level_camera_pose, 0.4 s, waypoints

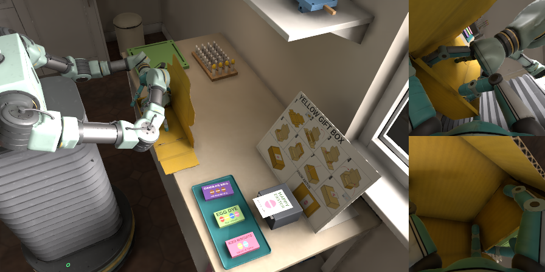R -190 1008 1061, -10 96 26, -36 -27 89, 141, tips 0 -112 126, 57 27 146, -54 27 147. L -200 922 1082, 39 6 -92, 3 -100 -6, 142, tips 0 -25 111, 99 -57 125, -103 -60 120. Base. Camera 1036, 1 74 67, 100 -2 0
R452752515490596526464473589141t500500500i500500500m500500500 L450730520539506408503400494142t500500500i500500500m500500500 B500500500

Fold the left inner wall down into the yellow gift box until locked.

R451752518488595528464470588142i497516500m494518498 L450730519538505408502400495142t500500501i497502503m505502506
